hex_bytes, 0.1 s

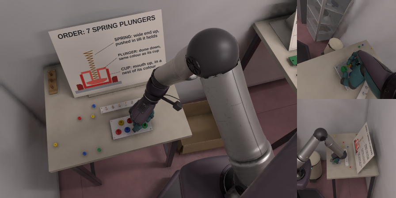R -37 880 349, 0 100 0, -71 0 -70, 13, tips 17 27 106, 18 67 108, 6 44 74, -9 41 66, -21 39 59. Base. Camera 898, -2 88 47, 100 2 0

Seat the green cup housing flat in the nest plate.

80080981E800800800DF1800800800800800800800800800800800800800800800800800800
